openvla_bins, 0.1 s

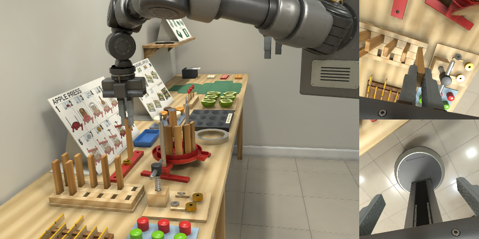R 325 -231 1201, 5 95 29, 53 -27 81, 110. L -146 4 970, 5 95 30, 99 0 -14, 9. Base. Camera 511, -5 -96 -29

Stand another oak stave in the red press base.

128 128 128 128 128 128 255 125 122 146 127 112 123 0 128 128 128
